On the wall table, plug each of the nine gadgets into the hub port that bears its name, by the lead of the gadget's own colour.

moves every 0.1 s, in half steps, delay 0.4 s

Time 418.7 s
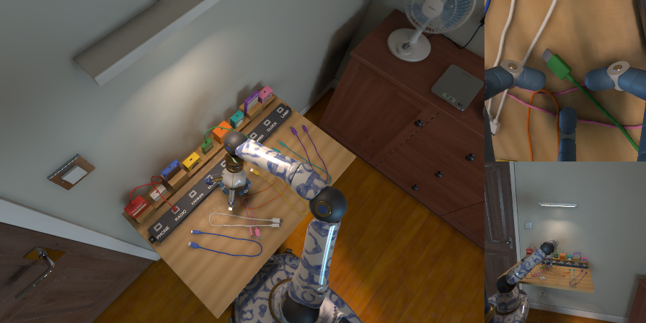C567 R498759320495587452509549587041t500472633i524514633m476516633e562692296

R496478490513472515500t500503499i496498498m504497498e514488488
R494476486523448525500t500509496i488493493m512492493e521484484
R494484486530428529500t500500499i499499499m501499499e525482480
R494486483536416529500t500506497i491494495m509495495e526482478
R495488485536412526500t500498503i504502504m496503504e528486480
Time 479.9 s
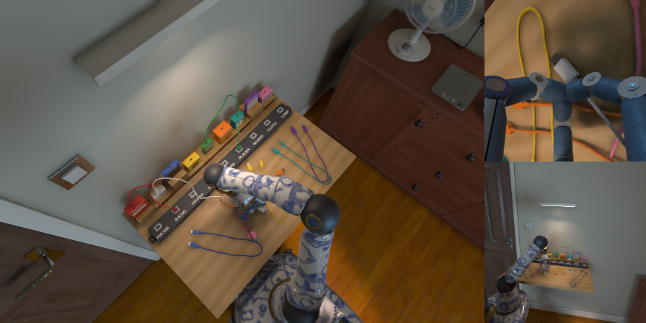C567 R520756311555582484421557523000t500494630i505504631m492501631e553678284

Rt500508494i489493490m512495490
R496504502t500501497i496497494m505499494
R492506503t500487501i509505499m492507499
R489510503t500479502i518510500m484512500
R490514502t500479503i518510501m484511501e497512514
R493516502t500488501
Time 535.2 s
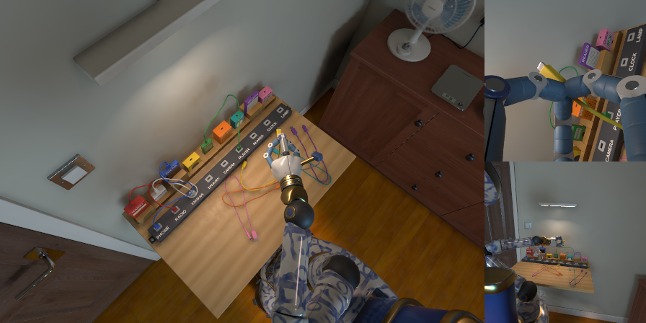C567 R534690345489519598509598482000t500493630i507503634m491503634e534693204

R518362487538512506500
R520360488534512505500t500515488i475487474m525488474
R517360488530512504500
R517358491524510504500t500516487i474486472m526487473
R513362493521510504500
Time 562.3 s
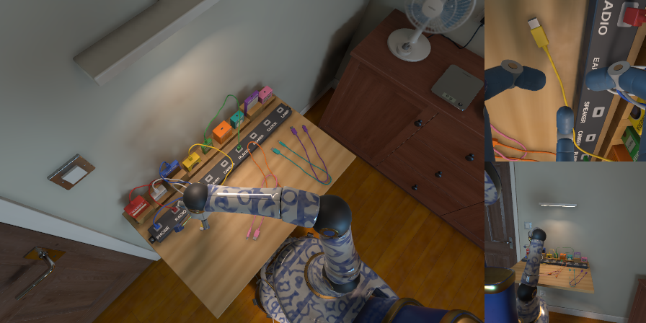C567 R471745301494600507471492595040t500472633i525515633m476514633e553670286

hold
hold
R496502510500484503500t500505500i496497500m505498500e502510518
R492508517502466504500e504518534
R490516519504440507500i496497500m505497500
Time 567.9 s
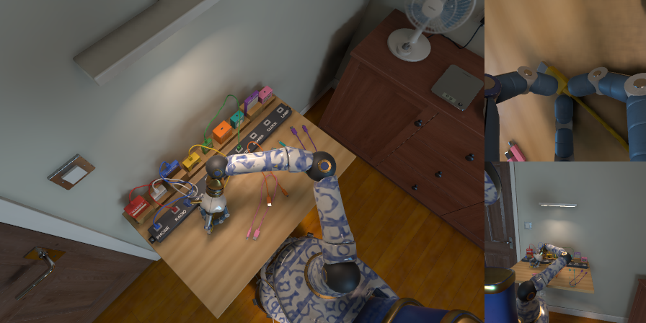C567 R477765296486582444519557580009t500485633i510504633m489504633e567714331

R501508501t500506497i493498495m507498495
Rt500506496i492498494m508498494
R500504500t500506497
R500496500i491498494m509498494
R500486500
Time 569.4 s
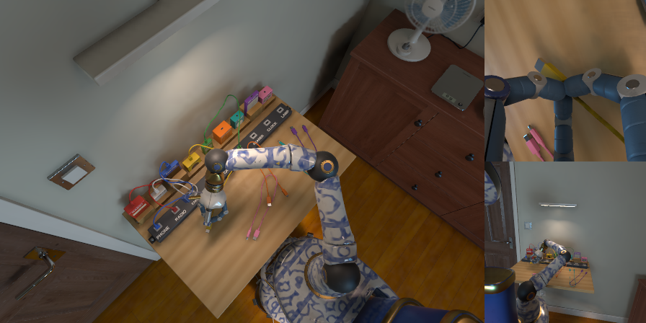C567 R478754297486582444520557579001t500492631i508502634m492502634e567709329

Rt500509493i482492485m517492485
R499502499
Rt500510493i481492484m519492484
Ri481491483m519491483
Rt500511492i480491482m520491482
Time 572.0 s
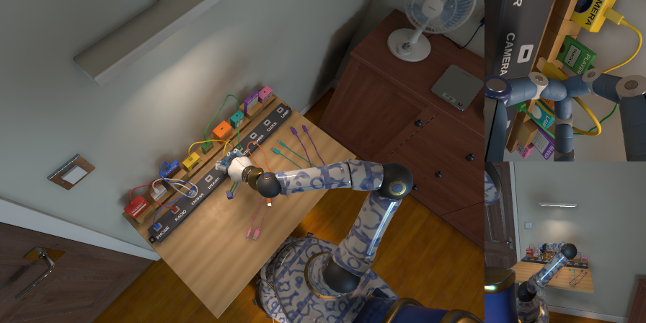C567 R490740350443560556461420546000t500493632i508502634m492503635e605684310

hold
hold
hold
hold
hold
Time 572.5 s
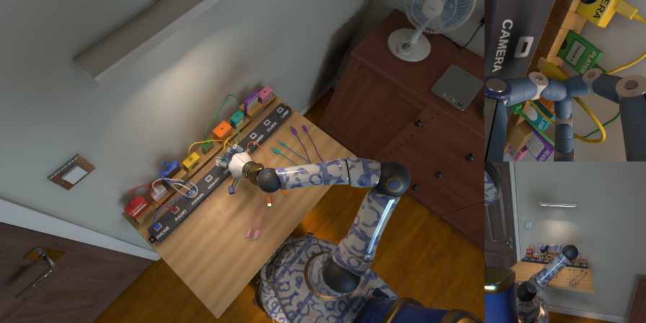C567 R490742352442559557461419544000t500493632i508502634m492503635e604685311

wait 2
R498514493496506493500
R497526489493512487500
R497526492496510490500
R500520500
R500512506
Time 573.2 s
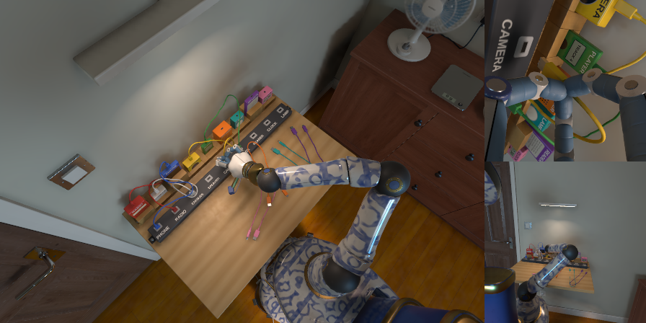C567 R490742352442559557461419544000t500493632i508502634m492503635e604685311

R499508507
R499506507
R499504507
R499504504
R500506500
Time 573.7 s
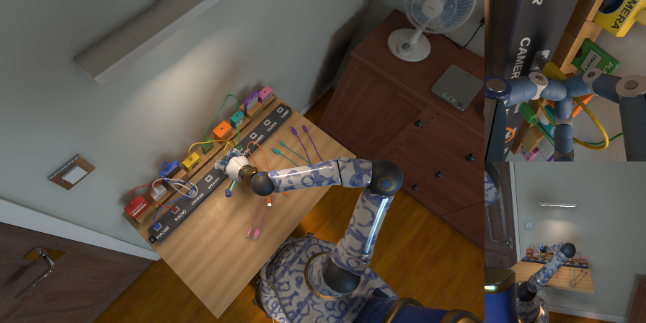C567 R489748352449564558459423549000t500493632i508502634m492503635e599683311

R501510499
R501510499
R500510500t500518484
Re499508507
Rm529485468
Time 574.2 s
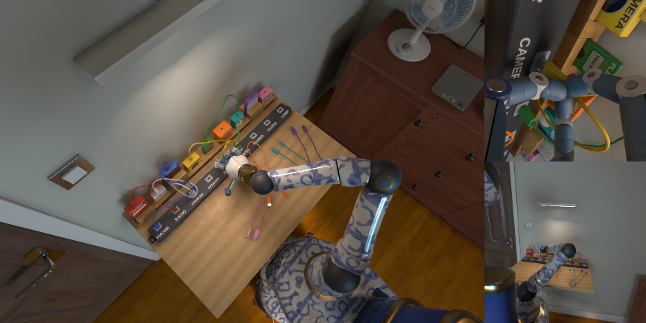C567 R489749352449564558459423549000t500493632i508503634m492503635e598684312

hold
hold
R496512502i471485468
R496518502
R497524503
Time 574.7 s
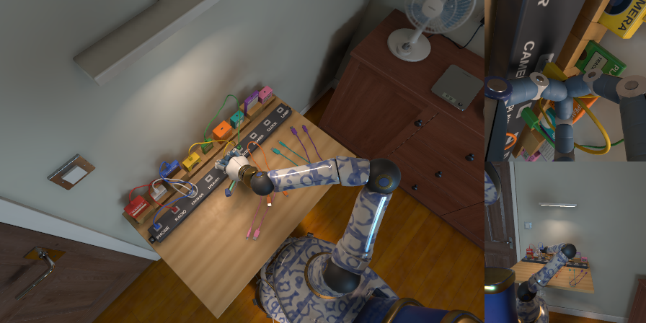C567 R489750352449564558459423549000t500494632i508503634m492503635e598685313

R499528501
Rt500517484
hold
R497518503
hold
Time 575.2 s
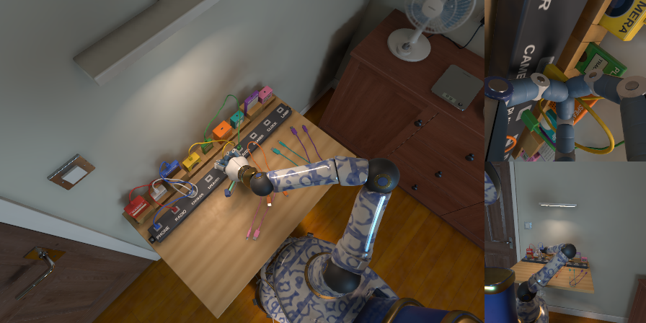C567 R489751352449564558459423549000t500495631i508504635m492504635e598685314

R497516503
R499506501
R500496500
R500496500
Rt500518484i471484467m529484467
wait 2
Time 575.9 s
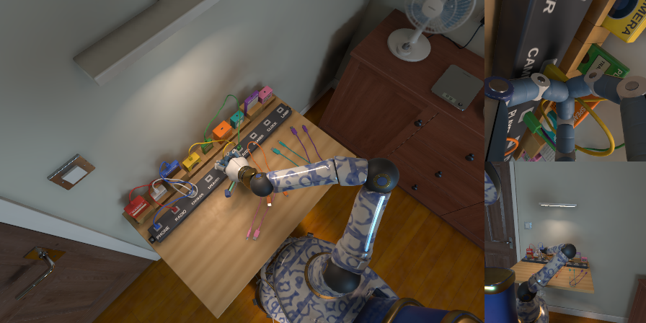C567 R489751352449564558459423549000t500495632i508504635m492504635e598685313

Rt500515486i474486471m526486471
R500500500t500501494i489495486m511495486
Rt500485500i509506496m491506496
R504498496t500480502i516511498m484511498
R516486477t500480504i518513500m481513500e515492487
R532476458494502500500i513508501m487508501e533484474
R545474435469510506500i505503500m495503500e557490469
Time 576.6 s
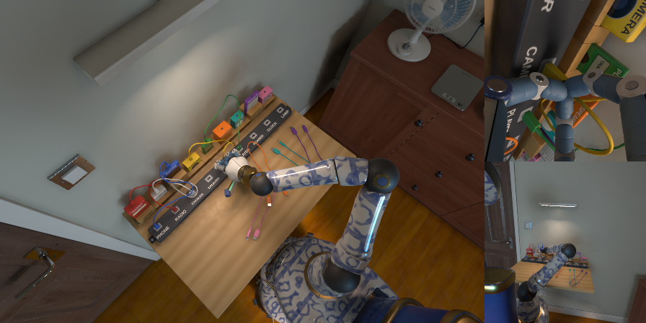C567 R489751352449564558459423549001t500492630i509503632m492503632e598685313

R555476420441518513500t500499499e575512480
R555482417424524513500i500500501m501500501e574532498
R551488418417528509500e560546516
R546496420414532503500e540548522
R546500423412534496500e529542522
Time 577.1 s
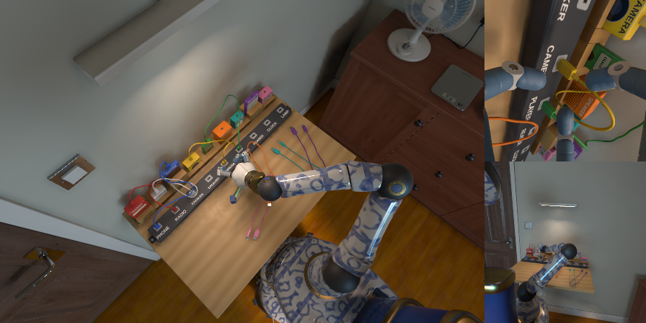C567 R498746339450572547467433567041t500472633i525514632m475514632e609684308

R545506424412536488500
R544510423415538479500
R542518421417538473500
R544524423423536468500e500532523
R540532430434530467500e499546533
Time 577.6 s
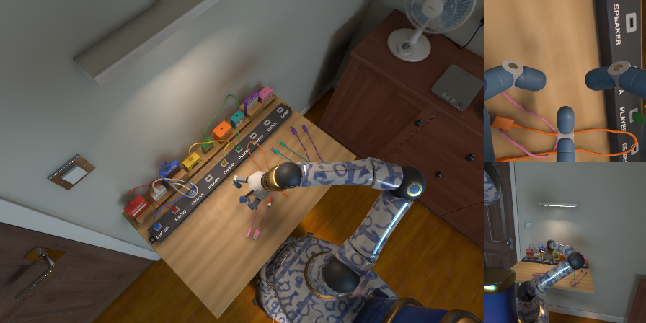C567 R510746317455589499495498600040t500472632i525514633m476514633e619694311

R534538438447524469500e501562540
R523542456464516477500e501552531
R512538476480508486500
R505522489
hold
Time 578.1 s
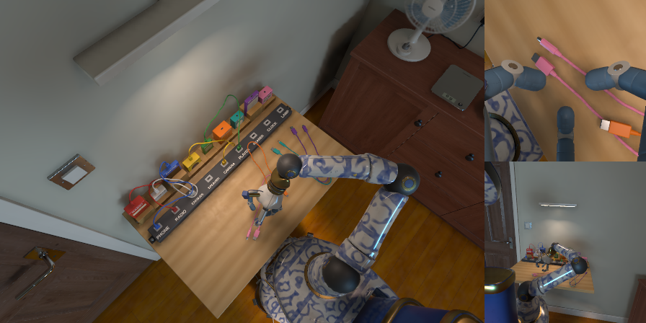C567 R521753297471584455531553579040t500472632i525514633m476514633e621703318

hold
hold
R488506489505492480500
R480512481511486463500
R480522483509488470500
R494524494504496487500
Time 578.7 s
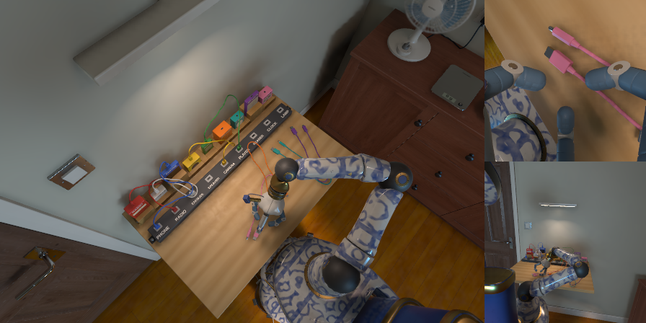C567 R523758294474582449537557573040t500472632i525514633m476514633e620707320

R493516504
R482506507
R476502510
R476500510
R480496509
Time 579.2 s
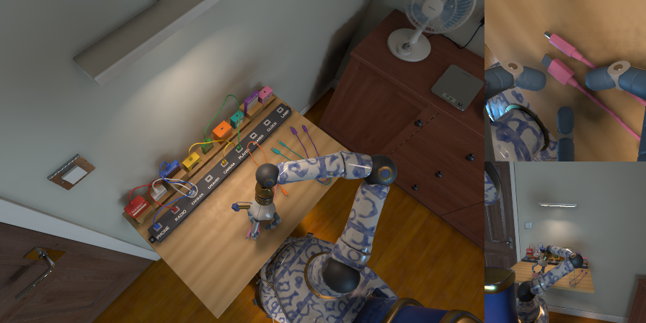C567 R521763291494587452541546578040t500472632i525514633m476514633e605701323

R486492506
R497480500
R511470497500500503500
R530478501503500517500
R541494506503500528500
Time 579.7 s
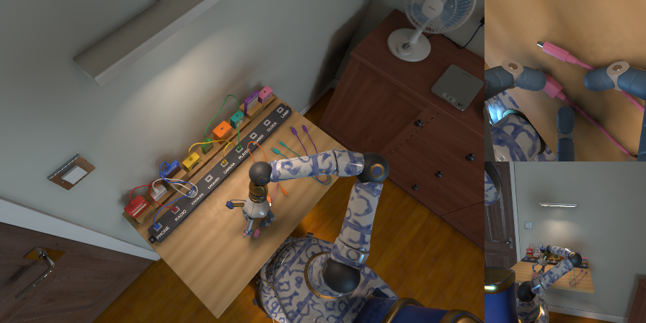C567 R515762294493587452541546578040t500472632i524514633m476514633e600701324

R533500506503500523500
hold
hold
hold
R493506485489500503500t500503500i497498500m503498500
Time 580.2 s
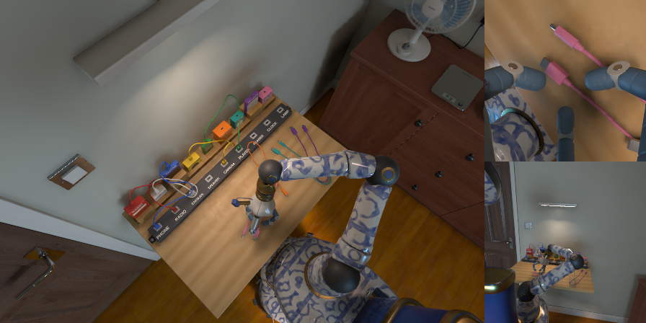C567 R520758294482587454535550579040t500472632i524514633m476514633e614703321

R487512471483500506500t500505500i496497500m504497500
R491516478487500505500i495497500m504497500
R497516489494502503500t500504500i495497500m505497500
R499516499i495498500m505497500
R500516500t500503500i495498500m505497500
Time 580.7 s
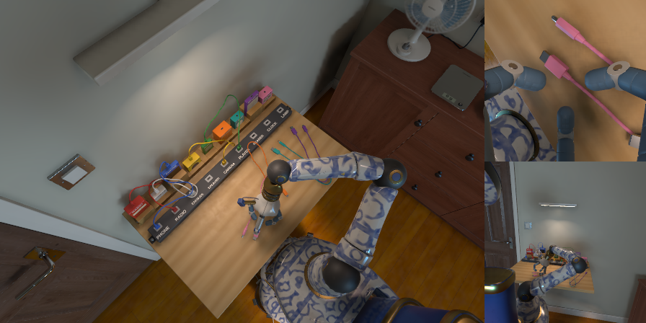C567 R520759292479584450533554577038t500473632i523514633m477514633e614707323

R501514501t500503500i495497500m505497500
R501514501t500503500i495497500m505497500
R502510504t500504500i495497500m505497500
R501508501t500504500i495498500m505497500
R501508501t500504500i494499500m505497500
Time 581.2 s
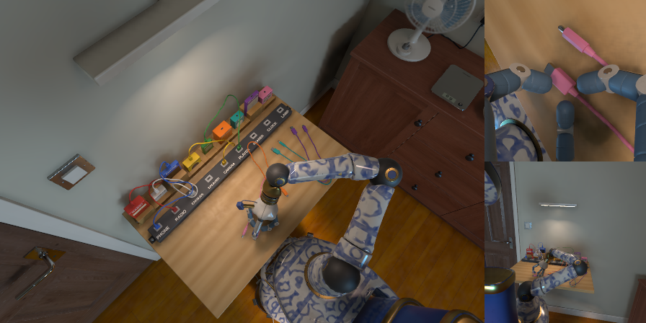C567 R519763290477582447533558575025t500478632i517510633m483510633e614709324

R503508500t500504500i494500499m505497499
R503508500t500505500i493500499m505498499
R504508501t500505500i493500500m505498500
Rt500505500i493501500m505499500
Rt500504498i492501496m506498496
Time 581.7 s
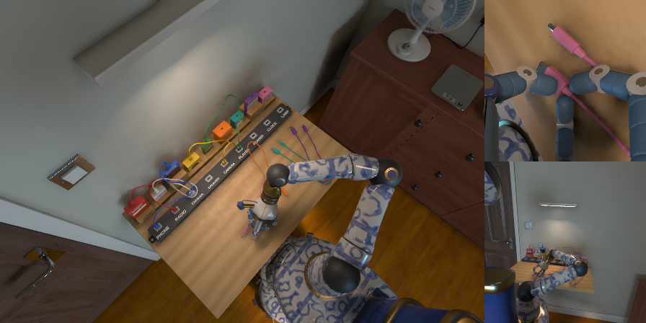C567 R519765291477582448533557575011t500484633i513503633m490505633e615710324

Rt500505497i491501495m506498495
R501506499m507498495
R501496499i491500495
R501486499t500504498i490500495m507498495
R501472499m508497494
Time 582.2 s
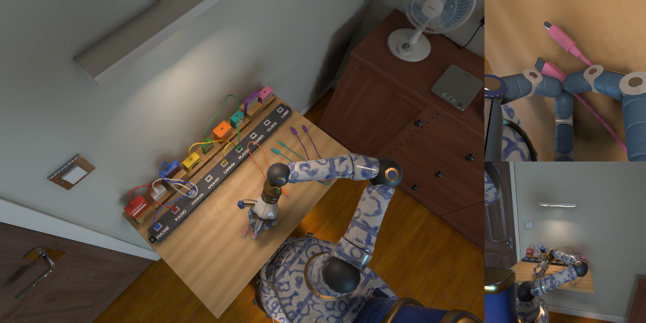C567 R519765292477582447533558575004t500488633i511501634m493502634e615710324

R500462500t500504498i489498494m508496494
R500456500i489498493m509495493e498478490
R500458500t500504497i488497492m510495492
R500472500t500505497m511494492
Ri487496491m512494491
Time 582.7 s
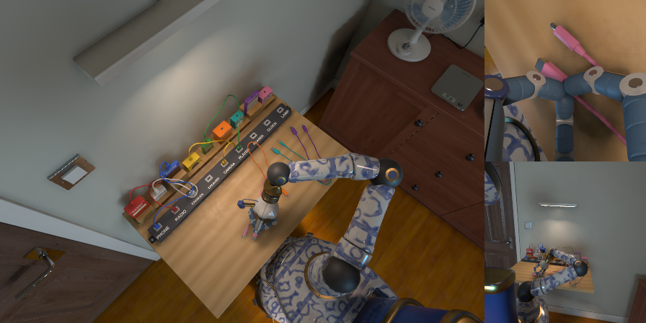C567 R520762291477582447533558575001t500491631i510502633m494503633e615709323

Rt500506496i486496490m512494490
Rm513493490
R503496500t500507496i485495489m514493489
R513474507508498500500t500507495i484495488m514492488
R530450518518498501500t500508494i483494487m515492487
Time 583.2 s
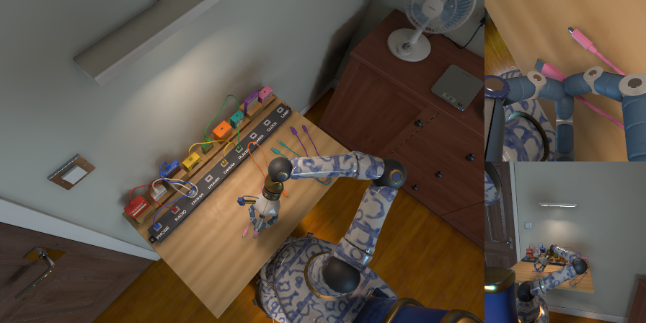C567 R520754291477582447533558575001t500492631i510502634m494503633e615706322

R557434530534498505500
R580432544547496506500t500509494i482494486m517491486
R596440550558492506500t500509493i481493485m517491485
R602454556561490506500t500510493i481493484m518490484e589500419
R606462560564486506500
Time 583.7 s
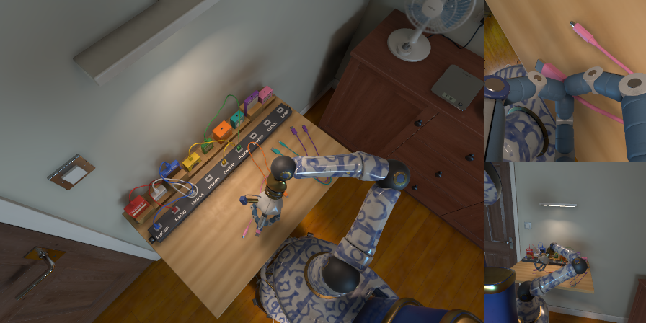C567 R522749293477585452532553578001t500492631i510502634m494503633e618703319

R606466560564482506500t500511492i479492482m519490482
R603466563564480506500e578564439
R600464566562478504500t500512491i478492481m520489481e576558418
R595458572559474502500i478491480m521488480e567544401
R591454576558470500500e556544404
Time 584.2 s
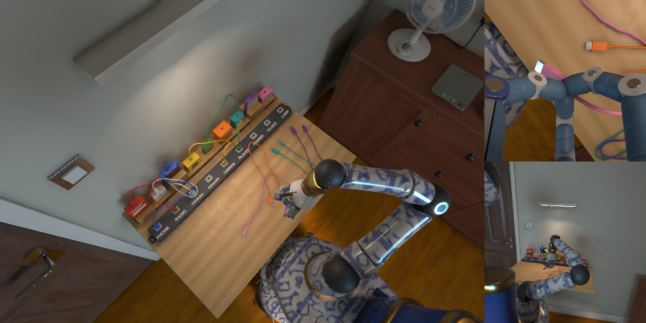C567 R549734309472596502522505597001t500492631i510502634m494503633e645705296

R585448582554468499500t500513490i477491478m522488478e542542418
R581444586550468500500t500514489i476490477e527544449
R577440590544468498500m523487477e516536474
R571438596541468498500t500514489i475490476m523486476e506532508
R556444604534468496500t500515488i474489474m524486475e495526543
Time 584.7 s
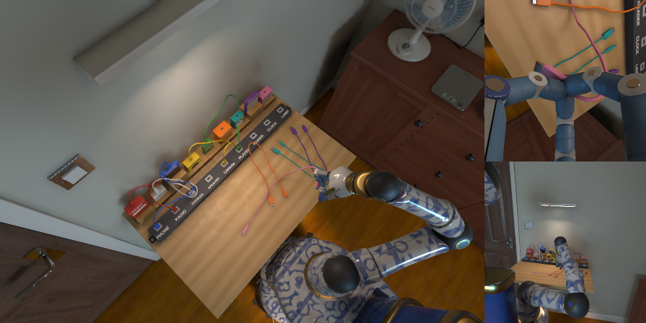C567 R574723329462582542500454589000t500493631i510501634m494503633e661718274

R535452611531470497500
R485478608527472495500t500516487i473489473m525485473
R434506598521476495500
R400526584514482497500t500517486i472488471m526485472
R388536570510486498500i472488470m526484471
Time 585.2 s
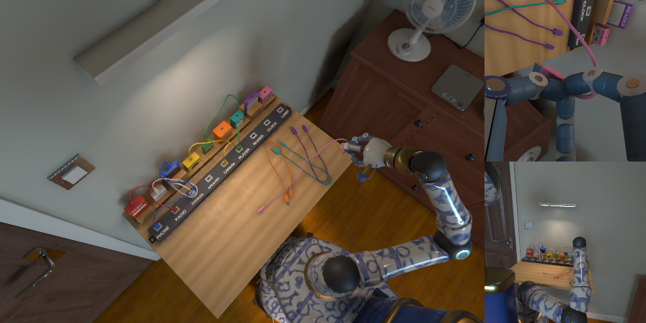C567 R592707354448566555476428565000t500493631i510501634m494504633e661725280

R384540560t500517485i472488469m527484470
R382544559
R384546558503500500500
R387554558
R394566556e443514562
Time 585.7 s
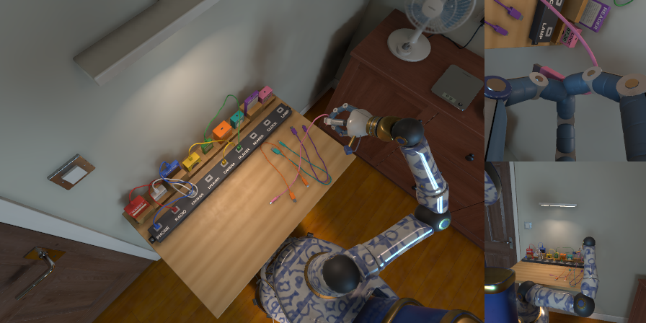C567 R572711375441560553463421549000t500493631i509501635m494504634e651726300

R403578552e449530556
R420584546
R443582537
R461568526
R474550519
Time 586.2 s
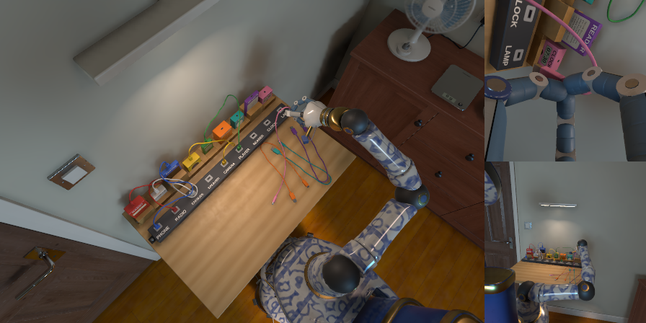C567 R544725390441560553463421548000t500493631i510501635m494504634e637728316

R486526509
R494510503
hold
hold
hold
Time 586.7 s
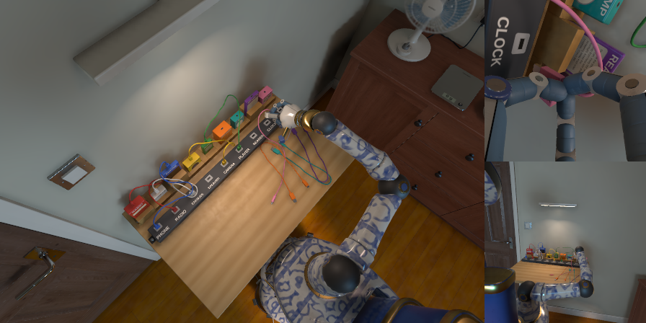C567 R532742398441560554463420548000t500493631i510501635m494504634e632733321

R497506492
R495514482
R495518479
R495518479
hold
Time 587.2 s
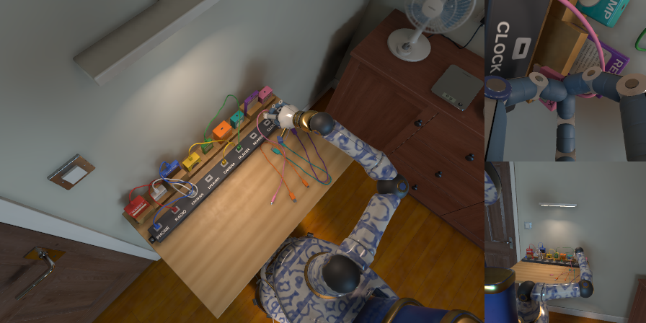C567 R532742398441560554463420548000t500493631i510501635m494504634e632734321

R497504494500502500500
R499500499
hold
hold
hold
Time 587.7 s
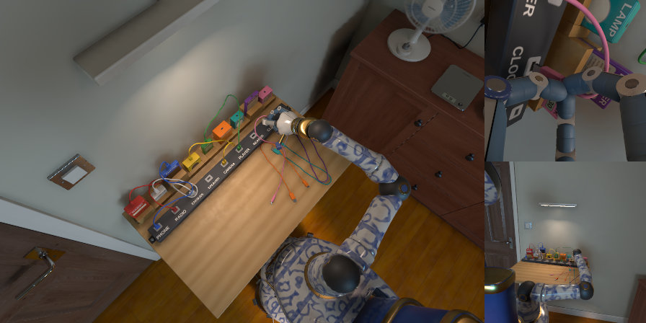C567 R531746394441560554463420548000t500493631i510501635m494504634e634735320

R507498513483498514500e499530504
R513498521469498526500
R510506518476500522500
R504510507492500509500
R500510503499500501500
